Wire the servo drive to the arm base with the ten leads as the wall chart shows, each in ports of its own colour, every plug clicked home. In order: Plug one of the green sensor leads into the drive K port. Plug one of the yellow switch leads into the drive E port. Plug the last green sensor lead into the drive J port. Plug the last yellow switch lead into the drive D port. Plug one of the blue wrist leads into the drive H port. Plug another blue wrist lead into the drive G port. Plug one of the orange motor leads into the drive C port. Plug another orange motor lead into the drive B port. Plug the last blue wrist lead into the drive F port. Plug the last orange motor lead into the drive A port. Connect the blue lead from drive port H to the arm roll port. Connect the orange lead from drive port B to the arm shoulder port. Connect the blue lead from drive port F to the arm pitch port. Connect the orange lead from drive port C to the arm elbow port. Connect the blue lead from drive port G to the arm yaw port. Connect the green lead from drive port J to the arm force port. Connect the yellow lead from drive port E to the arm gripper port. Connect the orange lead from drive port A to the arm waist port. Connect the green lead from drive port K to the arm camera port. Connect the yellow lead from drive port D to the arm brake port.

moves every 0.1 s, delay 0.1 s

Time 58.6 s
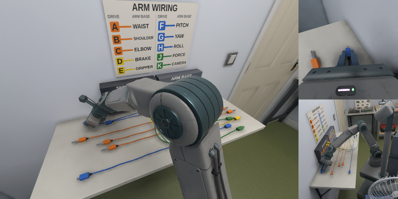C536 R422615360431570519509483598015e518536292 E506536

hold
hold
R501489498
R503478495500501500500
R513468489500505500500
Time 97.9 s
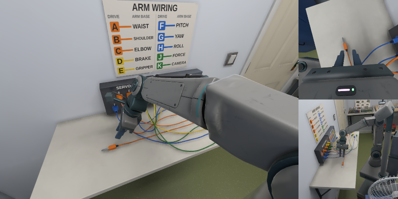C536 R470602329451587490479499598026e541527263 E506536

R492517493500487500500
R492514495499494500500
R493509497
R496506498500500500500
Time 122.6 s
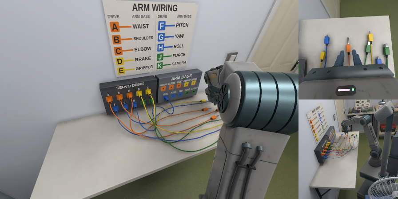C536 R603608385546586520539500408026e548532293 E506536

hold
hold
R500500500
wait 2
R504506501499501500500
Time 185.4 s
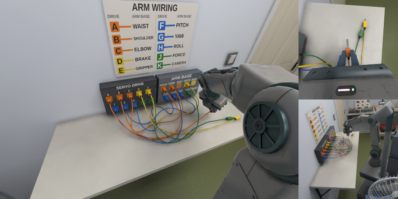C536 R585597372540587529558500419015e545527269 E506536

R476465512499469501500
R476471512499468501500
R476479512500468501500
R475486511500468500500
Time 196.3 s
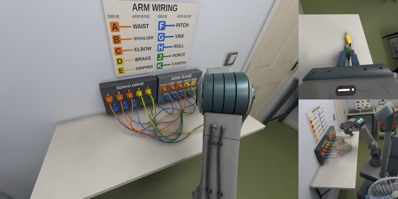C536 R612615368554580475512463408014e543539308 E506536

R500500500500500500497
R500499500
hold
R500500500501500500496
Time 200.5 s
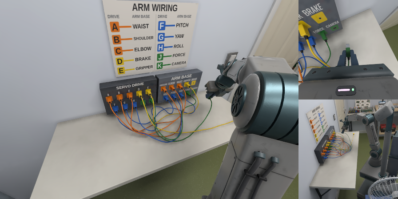C536 R587599396495587549599500512013e552532291 E506536

R483511529501481500500
R487507526500489500500
R493504518
R495501511
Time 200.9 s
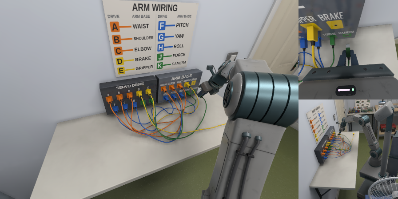C536 R581603407484587546594499534013e555536301 E506536

R497501507
hold
R500500501
hold
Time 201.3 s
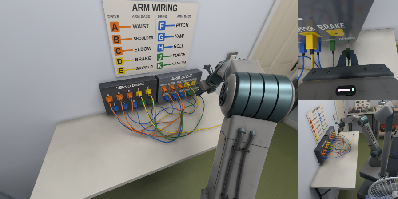C536 R580604410484587546594499534013e555537303 E506536

hold
hold
R500500502500500499500
R499501505
R498501507500500499500
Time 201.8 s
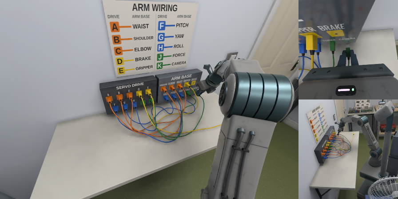C536 R580604410484587547594499534013e555537303 E506536

R498501508
R497500509
R496500511
R495499513
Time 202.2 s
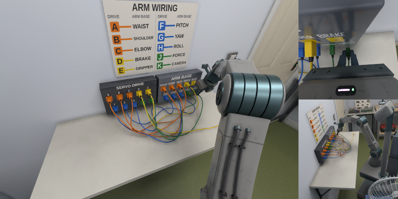C536 R579604414485588546594498534013e554539307 E506536

R495500514
R496500513
hold
hold
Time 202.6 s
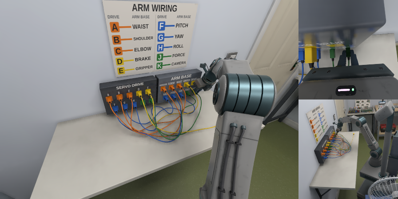C536 R578604416485588545594499534013e554540309 E506536

R498500504
R499500501502500500513
R500500500
hold
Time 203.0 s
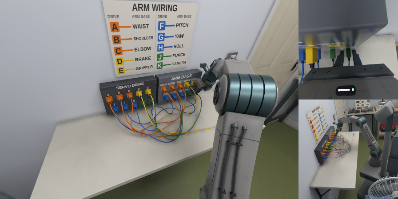C536 R578604416485588546594498535026e555540308 E506536

hold
R502498498
R504489494500501500500
R507480487500504500500
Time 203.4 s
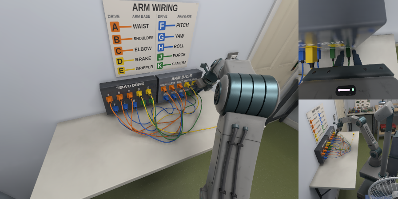C536 R579602415485587546594498534026e555539306 E506536

R512475477500512500500
R519476469500521500500
R524482466500528500500
R525490467500531500500
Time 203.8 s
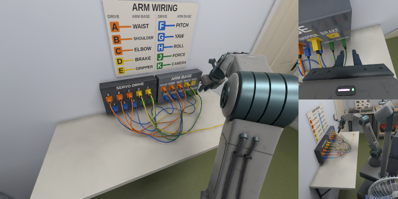C536 R586593403498587549600498508026e551533295 E506536

R525496469500531500500
R525499469500531500500
R525502468500531500500
R525506468500532500500
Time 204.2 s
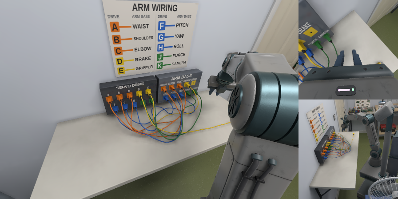C536 R595592392516587547595499469026e548530286 E506536

R525510468500532500500
R525513469500532500500
R525516469500531500500
R526519469500531500500
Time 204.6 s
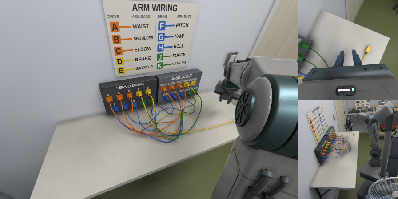C536 R607597377536587534568500427026e547528280 E506536

R527522472500529500500
R526523478500525500500
R521521487500516500500
R515516496500508500500
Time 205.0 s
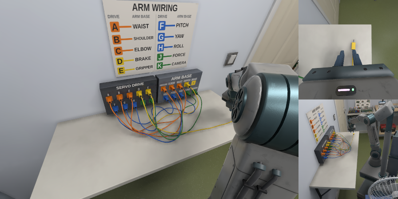C536 R617606368545587520539501408026e547529284 E506536

R510510500
R506506502
hold
hold
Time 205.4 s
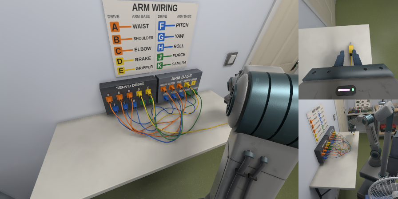C536 R620610368546587519537501407026e548530287 E506536

R500500500
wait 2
R505502497499504499500
R510505495499507499500
R508509497499506499500
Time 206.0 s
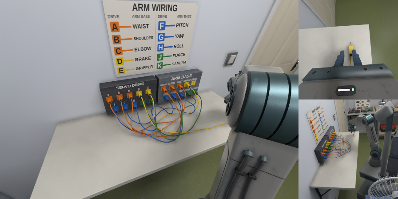C536 R621610367547586517534500406026e548531289 E506536

R504511498
R501511500
R501511500
R501507500e497502506
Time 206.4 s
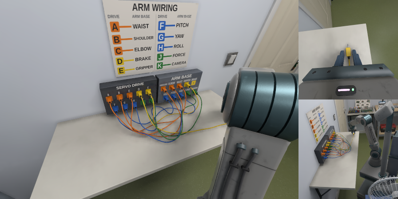C536 R623614367548586515530499405026e547532292 E506536

hold
hold
R500500500
R500500500500500500474
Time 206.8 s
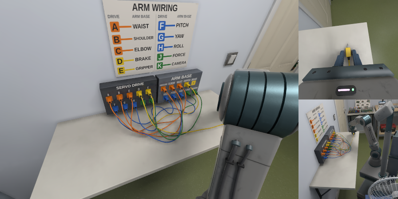C536 R623616367548586515530499405026e547532292 E506536

hold
hold
hold
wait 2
R500488501
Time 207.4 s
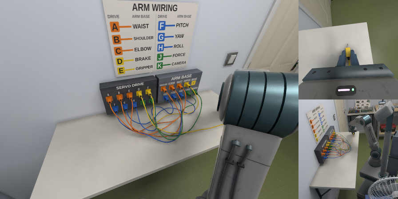C536 R623616367548586515530499405015e547532292 E506536

R499475502500498500500
R492461506500491501500
R484454511500484501500
R478454516500477500500
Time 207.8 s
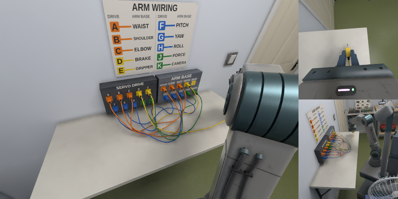C536 R620601369546587520542499409015e547530285 E506536

R474460519501472500500
R472467521501470501500
R471471520500470501500
R471477521500469500500
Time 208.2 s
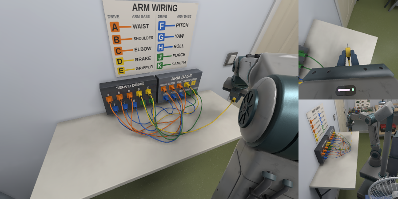C536 R610588376535587535571500430015e548528279 E506536

R471482520500469500500
R471488520501469501500
R471493520500470501500
R471500520500470501500
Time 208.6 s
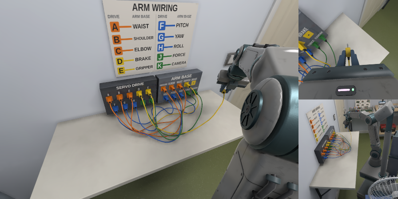C536 R598581385517587547594500467015e548528278 E506536

R471504520500470501500
R470508522501469501500
R470509525501470500500
R471510529500474500500
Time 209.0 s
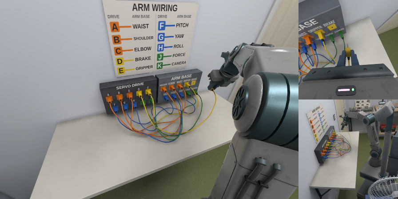C536 R586583394495587550600500510015e549530284 E506536

R474509531500480500500
R482507527500488500500
R490504519
R495501512
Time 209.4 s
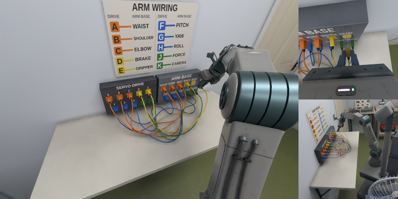C536 R576587406483587547594500534015e550534298 E506536

R497501507
R499500503
hold
hold
R501500500
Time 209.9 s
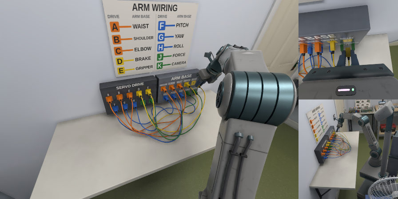C536 R575587408483587547594500534015e550535299 E506536

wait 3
R500500501
R500501503501500500500
R500501504
R499501504
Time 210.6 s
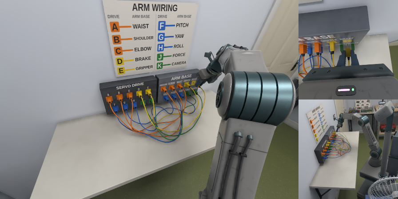C536 R575587409483586547594500534015e551535300 E506536

R499500505
R498500506
R497499509
R495499511
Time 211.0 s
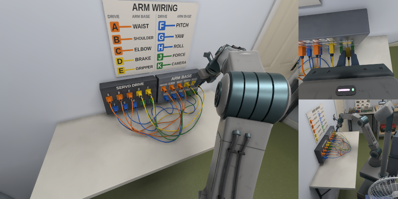C536 R575587410483586548594500533015e551536301 E506536

R495500516
R496500515
R497500513
R498500509
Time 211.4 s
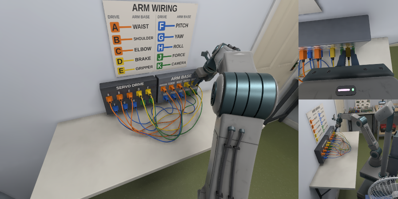C536 R573587414483587546594500534015e551538306 E506536

hold
hold
R500500505503501500508
R501500501503501500511
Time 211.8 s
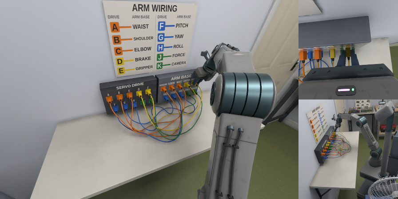C536 R573587414483587546594500534016e551538306 E506536

R501501499
R502498497
R502488494500500500500
R504478488500500500508
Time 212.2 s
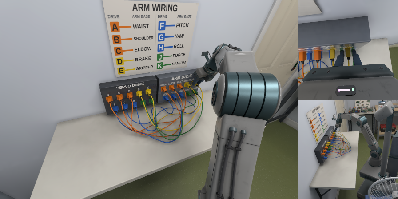C536 R574586413483586547594500533026e551537303 E506536

R508466478
R511459470500500500511
R513456465
R513458464500500500505
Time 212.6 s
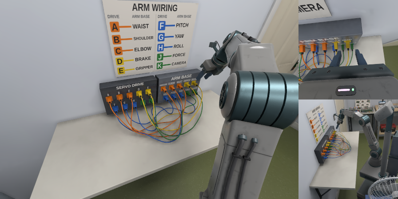C536 R578570402484586548594499533045e551533295 E506536

R511468471
R507478480
R503490491
hold
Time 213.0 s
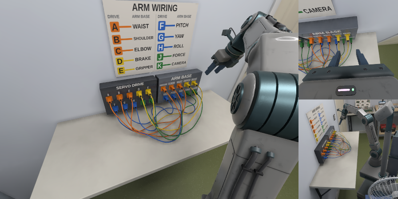C536 R581560393484586548594499533050e551531289 E506536

hold
hold
R500500500
hold
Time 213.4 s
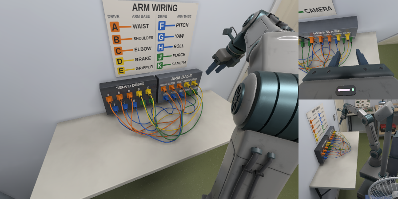C536 R581560393483586548594500533050e552531289 E506536

hold
hold
hold
hold
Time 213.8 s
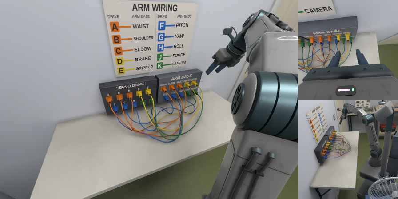C536 R581560393483586548594500533050e552531289 E506536

hold
hold
hold
hold
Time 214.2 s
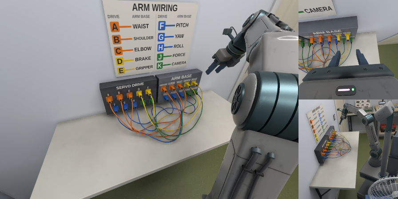C536 R581560393483586548594500533050e552531289 E506536

done
